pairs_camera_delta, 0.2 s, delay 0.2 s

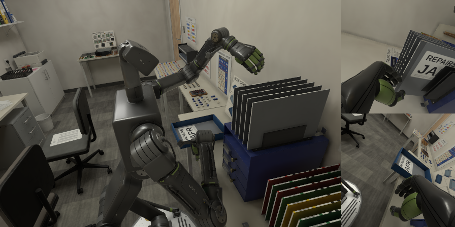R 131 218 1031, 10 85 51, -15 -50 86, 32, tips 15 23 124, 21 70 126, 4 71 125, -13 71 122, -27 73 109. L 359 -184 861, 68 68 28, -14 -25 96, 21, tips 15 -29 124, 21 -64 125, 4 -66 125, -13 -66 122, -27 -67 109. Base. Camera 834, -10 -86 -50

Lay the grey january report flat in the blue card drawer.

R: position x=+0 y=+0 z=-1 grip=-1 middle middle_x=+0 middle_y=+0 middle_z=+0 little little_x=+0 little_y=+0 little_z=+0 | L: position x=+39 y=+25 z=-55 rotation rx=-2.9 ry=+0.8 rz=-0.6 grip=-1 thumb thumb_x=+0 thumb_y=+0 thumb_z=+1 index index_x=+0 index_y=+1 index_z=+1 middle middle_x=+0 middle_y=+1 middle_z=+1 ring ring_x=+0 ring_y=+1 ring_z=+0 little little_x=+0 little_y=+2 little_z=+0 | base forward=+0 left=+0 turn_left=+0.0
